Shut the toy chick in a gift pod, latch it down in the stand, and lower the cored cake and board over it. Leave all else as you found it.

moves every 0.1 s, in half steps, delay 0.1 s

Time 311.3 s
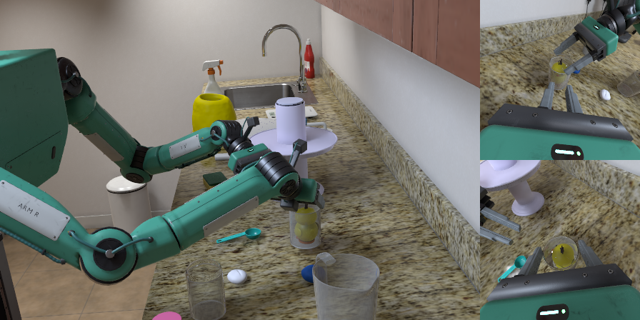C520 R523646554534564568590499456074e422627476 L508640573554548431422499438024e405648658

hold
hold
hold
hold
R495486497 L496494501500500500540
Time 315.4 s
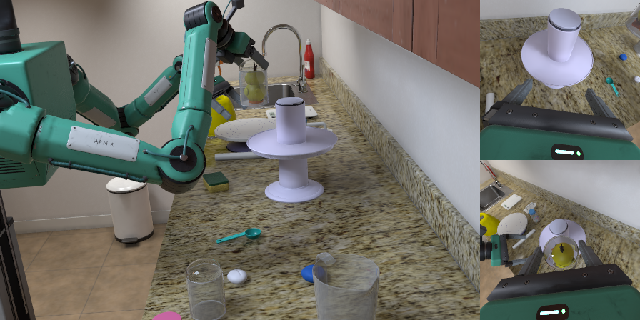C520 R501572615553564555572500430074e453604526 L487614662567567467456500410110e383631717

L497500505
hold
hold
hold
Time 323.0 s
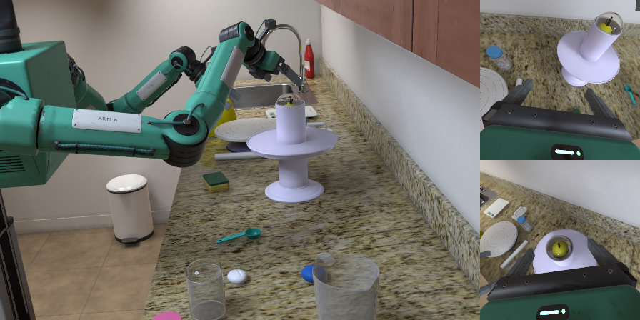C520 R520588636559567545560500420110e456592534 L484612690572567483478499403110e371627723

R458510448495534507500 L486492565502482500500
R458528448494536508500e505494476 L484486565502482500500
R462540449494536508500e506488474 L484478559500484500500
R468546450495536507500e507484476 L486472554500484500500
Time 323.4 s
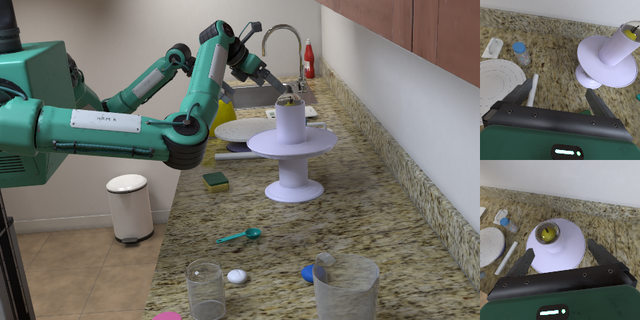C520 R512591626565571528539500408110e456592530 L482610703574567491489499401110e366626724

R475552452495534507500e507478478 L488472546500486500500
R482552455494532508500e508470480 L489472535502488500500
R488550458495530507500e506474482 L490472527502492500500
R492544463497524505500e504484489 L492478518500496500500
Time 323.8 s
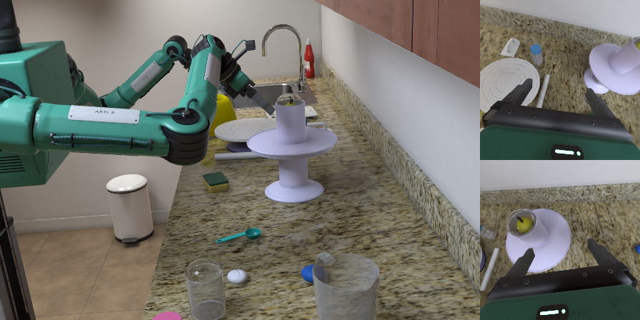C520 R507603617566575508515498401110e458587524 L479604713575567499499499400110e365624726

R493536471497516505500e502490491 L494484512500496500500
R496522480498508502500e501494496 L495490507
R496510491498504502500e500498500
R497500497e501494504 L498496498
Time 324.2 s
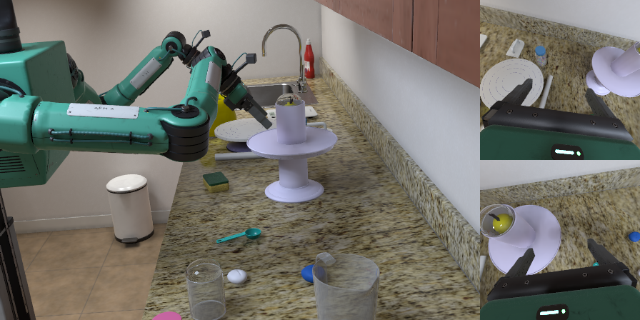C520 R506610612564577500504496400110e458585521 L479602716575567500501499400110e365622727

R498498498500500500500e500498502
hold
hold
Re504470499
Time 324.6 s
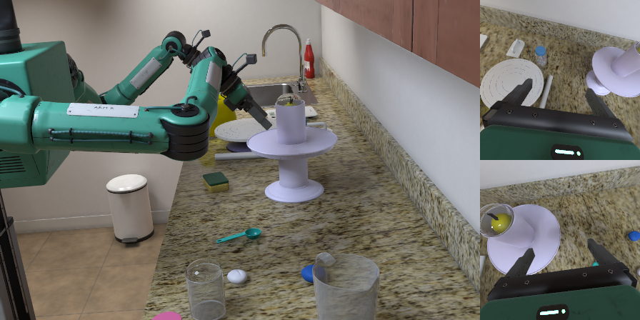C520 R506610612564577500504496400110e458584521 L479602716575567500501499400110e365622728

Re507436494
Re506418490
Re503420497 Le504502499
Re498420502
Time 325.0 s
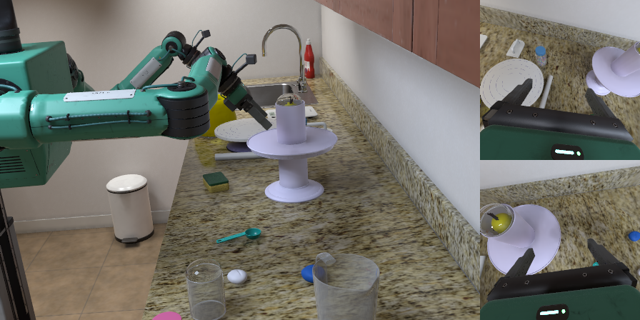C520 R506610612565576500504496400110e460573520 L479602716575567500501499400110e365622728

Re495420505
Re492426510
Re489428513
R497498497e490450512
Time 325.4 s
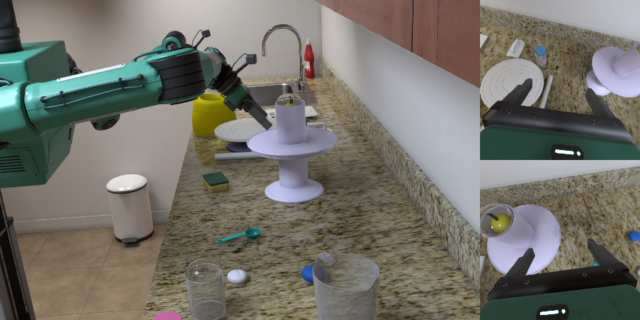C520 R506610612565576500504496400110e458551521 L479602716575567500501499400110e365622727

Re497486505
R497498497
hold
hold
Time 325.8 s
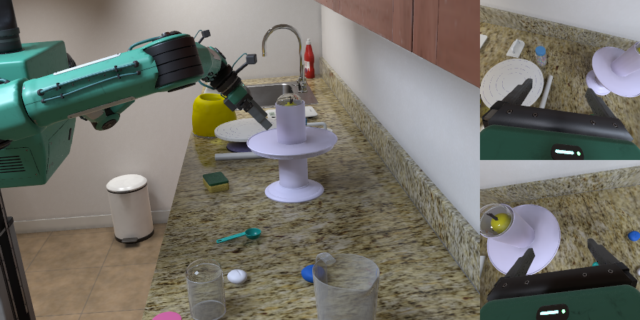C520 R507610612564577500504496400110e457549521 L479602716575567500501499400110e365622727

hold
B499503500
B497507499
B496513498
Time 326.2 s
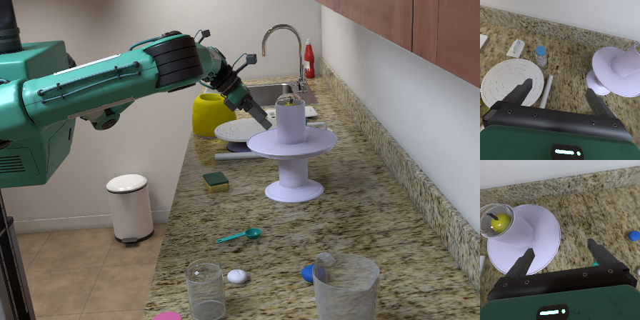C520 R506610612564577500504497400110e457549521 L479602716574567500501500400110e365622728

B494518498
B492523497
B490527496
B489531496
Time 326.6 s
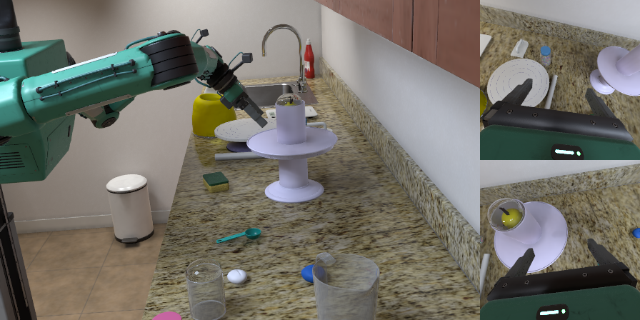C520 R503610620564577499503496400110e454549528 L477602724574567500500499400110e363622735

B488536496
B486541495
B485544494
B483548494
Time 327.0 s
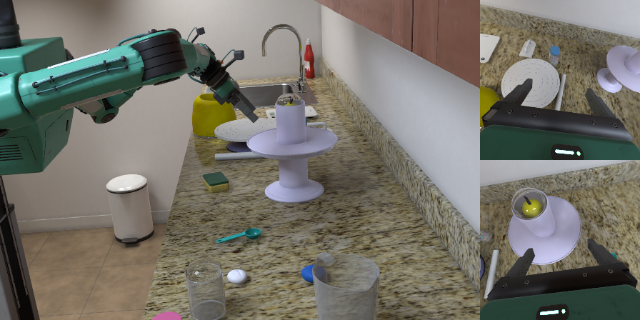C520 R498610634564577499502496400110e448549542 L473602738574567499499499400110e360622750

B482552493
B481554493
B480557493
B479560492
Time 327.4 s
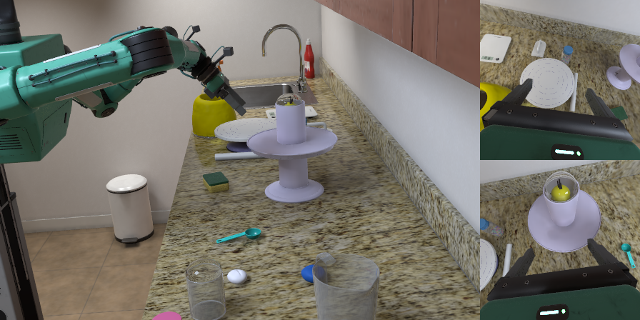C520 R490610654564577497500496400110e439549562 L467602759574567497497499400110e355622772

B479562491
B478564491
B478564492
B478565492
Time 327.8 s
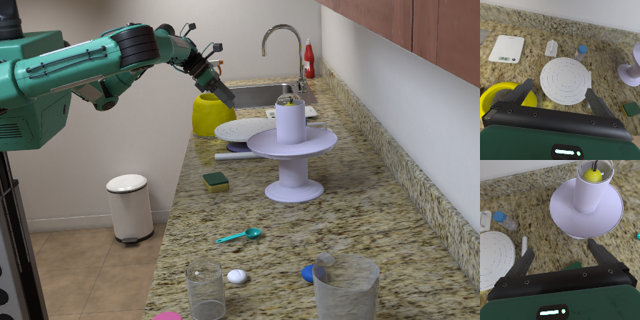C520 R482610677564577495497496400110e428549587 L462602783574567495494499400110e350622799

B477567491
B477567491
B477566492
B477565492
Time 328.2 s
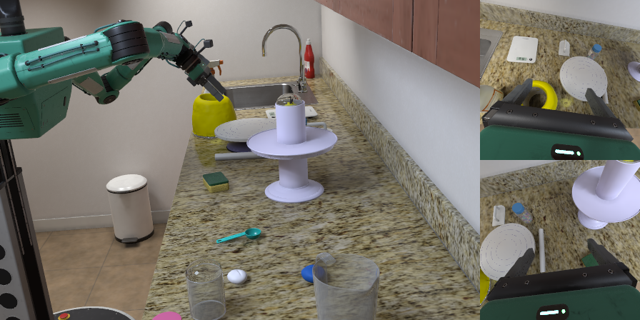C520 R474610703564577494495496400110e418549614 L457602809574567493491499400110e346622828

B478564491
B479564491
B479561492
B480558493
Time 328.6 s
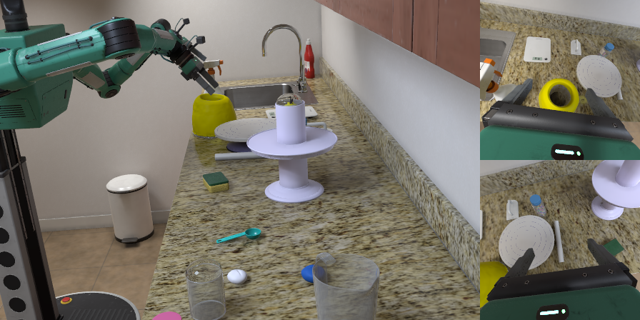C520 R467610727564577492492496400110e408549640 L453602834574567491489499401110e342622857

B480557493
B481554493
B483550493
B484546494
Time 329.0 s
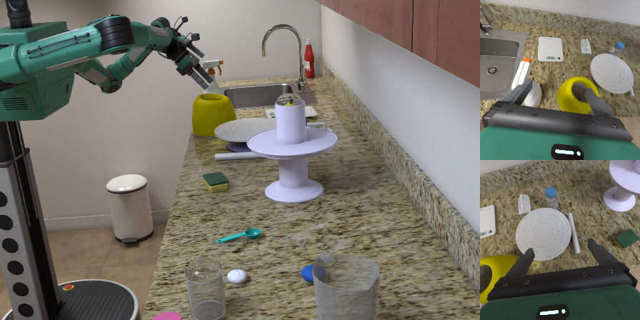C520 R461610752564577490489496401110e399549669 L449602859574567489486499401110e339622887

B485542495
B486539495
B488535495
B490530496
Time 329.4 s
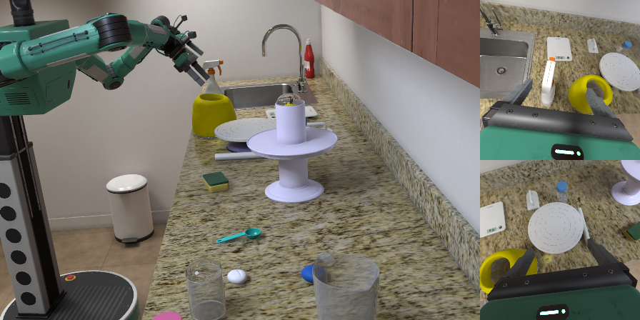C520 R458610766563577489488496401110e395549682 L447602873574567488485499401110e337622901

B492525497
B493520497
B494516497
B496511498
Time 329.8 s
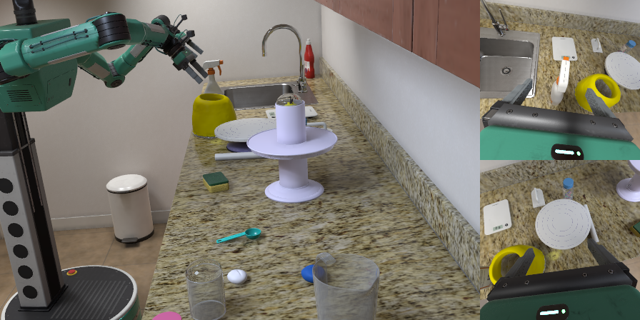C520 R456610775563577489487496401110e391549694 L446602883573567487484499401110e337622914

B498506500
hold
hold
hold
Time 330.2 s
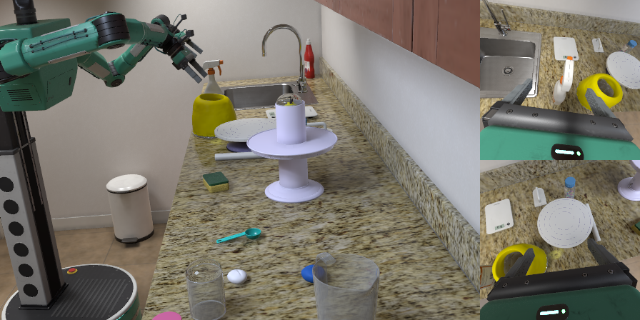C520 R455610777563577489487496401110e391549696 L446602884573567487484499401110e336622915

hold
hold
L501500496500500500460
L510504488500500500460
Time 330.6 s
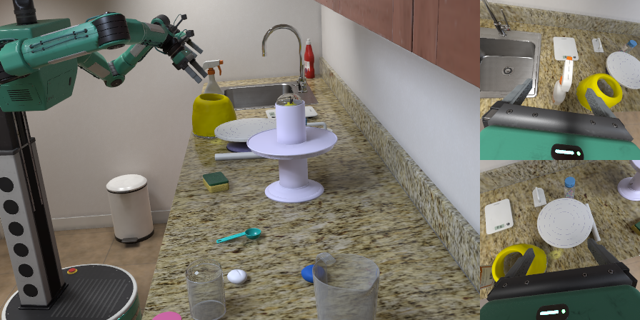C520 R455610777563577489487496401110e391549696 L446602884573567487484499401109e336622915

L521512477500500500460
L530518471500500500472
L539526473
L542532476
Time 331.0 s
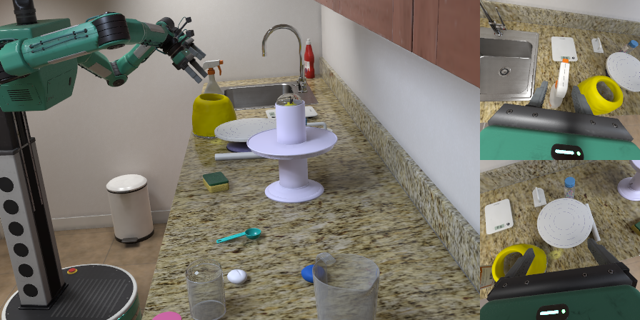C520 R455610777563577489487496401110e391549696 L454607879573567487484499401050e341622914

L539532481
L536530486
L524520490
L513510495
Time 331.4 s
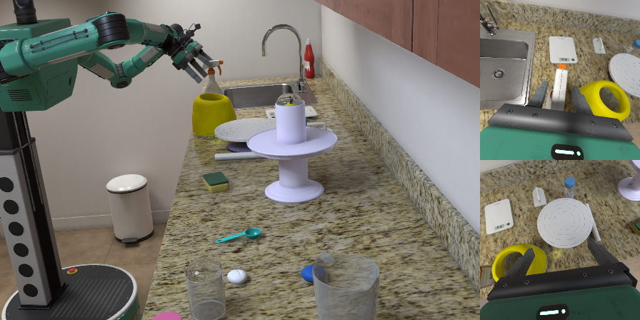C520 R455610777563577489487496401110e391549696 L462613876573567487484499401050e346624911

L503504497
L500500498500498498500
hold
L497496497
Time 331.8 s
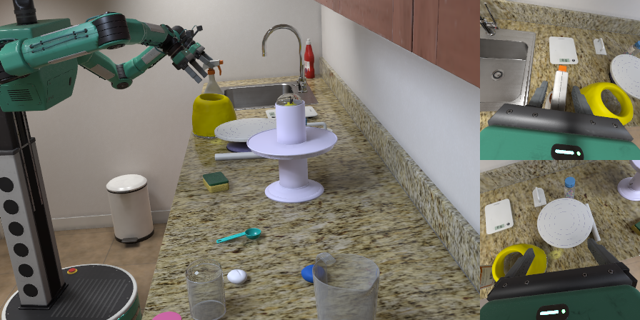C520 R455610777563577489487496401110e391549696 L463615876574567488484499401050e346624910

hold
hold
hold
L496496499500500500494
hold
